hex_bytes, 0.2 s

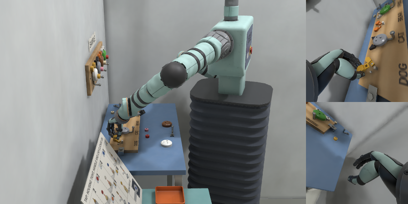R 75 704 1998, 0 100 0, -94 0 33, 31, tips 12 17 104, 20 61 105, 5 61 105. L -171 736 1457, -4 100 4, 76 6 -65, 15, tips 13 -25 105, 20 -53 105, 5 -52 105. Base. Camera 1639, 0 37 93, 100 1 0

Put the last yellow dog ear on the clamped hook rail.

8067FC7FF8008008009D78008008008008008008008008007A381D8978087FD79CFF7800800800800800800800800800800800800
